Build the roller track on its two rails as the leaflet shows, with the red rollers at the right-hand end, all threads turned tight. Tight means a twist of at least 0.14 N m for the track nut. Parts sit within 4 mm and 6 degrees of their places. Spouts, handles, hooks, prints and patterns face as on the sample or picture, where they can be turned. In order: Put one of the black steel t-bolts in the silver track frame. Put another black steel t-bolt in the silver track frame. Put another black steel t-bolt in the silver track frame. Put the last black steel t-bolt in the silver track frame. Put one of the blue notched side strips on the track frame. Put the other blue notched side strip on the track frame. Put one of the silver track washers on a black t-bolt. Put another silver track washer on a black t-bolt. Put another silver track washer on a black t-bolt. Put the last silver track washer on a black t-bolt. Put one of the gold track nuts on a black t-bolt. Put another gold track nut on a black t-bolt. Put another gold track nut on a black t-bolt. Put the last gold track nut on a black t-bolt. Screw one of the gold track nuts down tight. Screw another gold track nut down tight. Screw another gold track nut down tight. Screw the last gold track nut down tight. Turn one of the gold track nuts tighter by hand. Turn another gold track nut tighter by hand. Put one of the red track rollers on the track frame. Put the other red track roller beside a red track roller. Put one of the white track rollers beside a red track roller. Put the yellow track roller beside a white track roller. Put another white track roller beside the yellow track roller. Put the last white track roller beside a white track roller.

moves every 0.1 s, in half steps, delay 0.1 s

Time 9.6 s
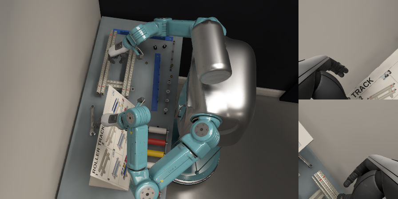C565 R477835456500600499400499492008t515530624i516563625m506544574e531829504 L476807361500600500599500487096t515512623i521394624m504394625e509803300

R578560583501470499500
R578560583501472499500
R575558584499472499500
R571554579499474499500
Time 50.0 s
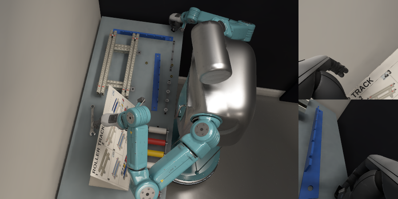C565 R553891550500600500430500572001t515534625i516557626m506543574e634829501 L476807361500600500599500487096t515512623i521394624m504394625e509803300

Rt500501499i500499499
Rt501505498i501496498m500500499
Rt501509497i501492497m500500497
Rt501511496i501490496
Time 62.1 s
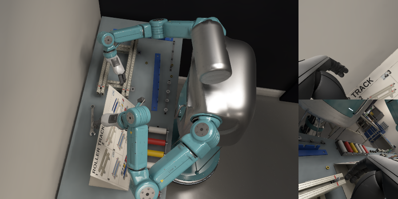C565 R480863450501600496549495413055t515510624i521578625m505582625e527827500 L476807361500600500599500487096t515512623i521394624m504394625e509803300

R596512523503444500500t500510500i500495500m500488500e525476553
R596516523503444500500t500510500i500496500m500495500e524480544
R596522523501446499500t500505500i500498500m500495500e524480542
R597538525501446499500t500503500e528494534
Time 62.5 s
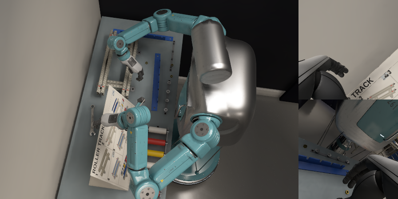C565 R500866455501600498580498440030t515523624i521568625m505568625e532823511 L476807361500600500599500487096t515512623i521394624m504394625e509803300

R596550523501446501500m499500500e532508524
R590552521501448501500t500505499i500496499m500499500e532512519
R579546518501454501500t500501500i500499500e521500519
R560536515500466500500t500504499i500498499m500498499e512496514
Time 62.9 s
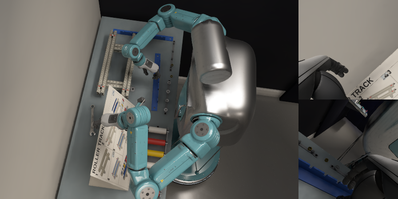C565 R520876460500600500597500475025t515526624i521565625m504567625e538823517 L476807361500600500599500487096t515512623i521394624m504394625e509803300

R540524510500476500500t500500501i500502500m499500500
R521512506
R509504503500496500500i500502501m500501501
R500500500
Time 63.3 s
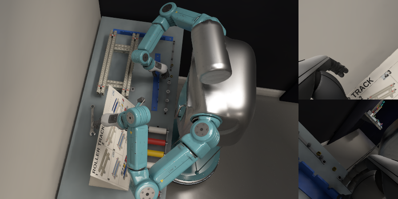C565 R530881463500600500600500494022t515528625i521565625m504566625e541823519 L476807361500600500599500487096t515512623i521394624m504394625e509803300

hold
R499502499
R500516500
R500530500
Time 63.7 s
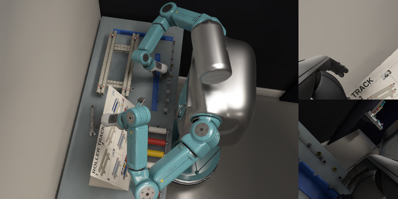C565 R530882463500600500600500494023t515528625i521566626m504566626e541823519 L476807361500600500599500487096t515512623i521394624m504394625e509803300

R500532500
R500530500
R500528500
R500526500
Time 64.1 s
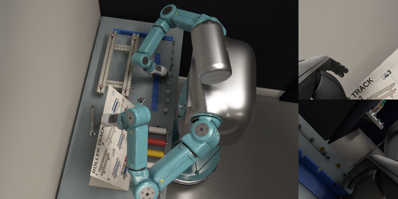C565 R530889463500600500600500494023t515528625i521566626m504566626e542826518 L476807361500600500599500487096t515512623i521394624m504394625e509803300

R500516500
hold
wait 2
Rt500507500i500494500m500494500
hold
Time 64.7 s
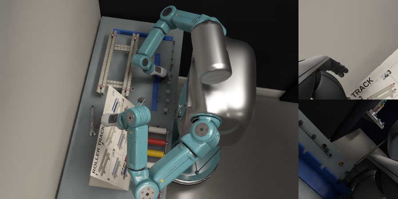C565 R530891463500600500600500494023t515528625i521566626m504566626e542827517 L476807361500600500599500487096t515512623i521394624m504394625e509803300

Rt500507500i500494500m500494500
Rt500507499i500494499m500494499
Rt500506500i500494500m500494500
Rt500506500i500495500m500494500
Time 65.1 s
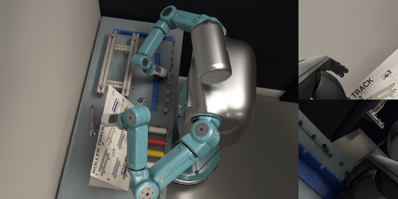C565 R530891463500600500600500494006t515537625i521558625m504558625e542827517 L476807361500600500599500487096t515512623i521394624m504394625e509803300

Rt500505500i500495500m500495500
Rt500504498i500498499m500499499
R500500500t500509497i500495498m500498498
Rt501514494i499493496m500496497
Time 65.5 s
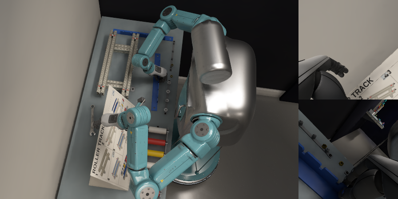C565 R530891463500600500600500494001t515539625i521555626m504555626e542827517 L476807361500600500599500487096t515512623i521394624m504394625e509803300

R500494500t501514495i499492497
R500482500t501514495i499491497m501495498
R500470500
R500464500
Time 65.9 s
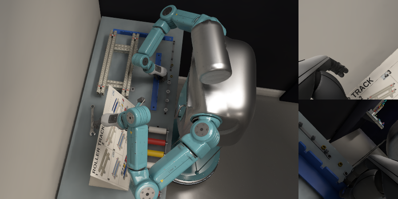C565 R530889463500600500600500494000t515541624i521555626m504555625e542827518 L476807361500600500599500487096t515512623i521394624m504394625e509803300

R500470500
R500484500
hold
hold
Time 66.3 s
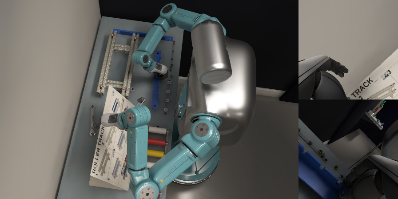C565 R530884463500600500600500494000t515540625i521554626m505555625e541825519 L476807361500600500599500487096t515512623i521394624m504394625e509803300

R492480503501516499500
R486458506500534500500
R482448508500542500500
R481446509500544500500
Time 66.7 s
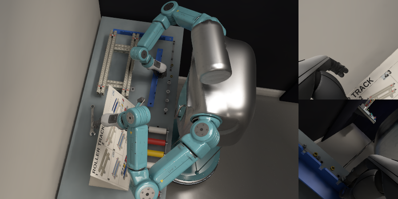C565 R528879464500600500598500478000t515540625i521554625m505555625e542823521 L476807361500600500599500487096t515512623i521394624m504394625e509803300

R478446509500544500500
R475448509500546500500
R474456511500544500500
R474464511500542500500
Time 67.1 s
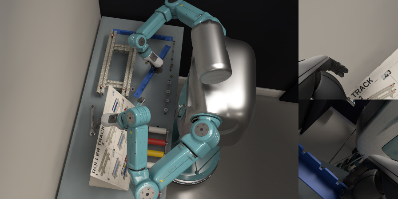C565 R523868466500600501585500447000t515540625i521554625m505555625e546817526 L476807361500600500599500487096t515512623i521394624m504394625e509803300

R476476511500542500500
R482484508500544500500
R483490506500546500500e528482520
R483492506500546500500e528480520
